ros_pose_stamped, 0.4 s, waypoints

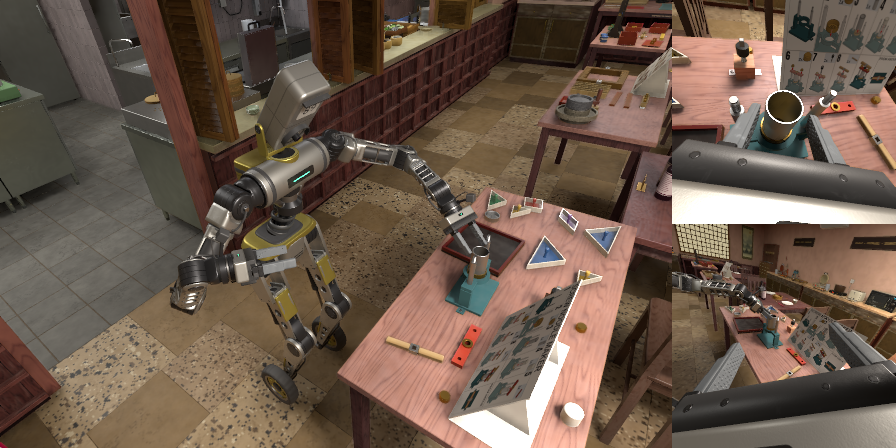R 352 -310 399, 54 84 -7, 79 -47 40, 110. L 619 222 190, 78 -24 -58, -29 -96 0, 60. Base. Camera 910 -755 1009, -53 60 -60, 78 63 -6
right_pose: {position: {x: 0.3521, y: -0.3097, z: 0.3991}, orientation: {x: -0.556, y: -0.475, z: -0.653, w: 0.199}}
right_gripper: {position: 0.1100}
left_pose: {position: {x: 0.6191, y: 0.2217, z: 0.1898}, orientation: {x: 0.880, y: -0.131, z: 0.451, w: 0.070}}
left_gripper: {position: 0.0598}
base: {forward: 0.0000, left: 0.0000, turn_left: 0.000}

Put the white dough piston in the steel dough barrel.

right_pose: {position: {x: 0.3521, y: -0.3097, z: 0.3992}, orientation: {x: -0.556, y: -0.475, z: -0.653, w: 0.198}}
left_pose: {position: {x: 0.4837, y: 0.2760, z: 0.2472}, orientation: {x: 0.889, y: -0.119, z: 0.437, w: 0.061}}
base: {forward: 0.0002, left: 0.0000, turn_left: 0.000}
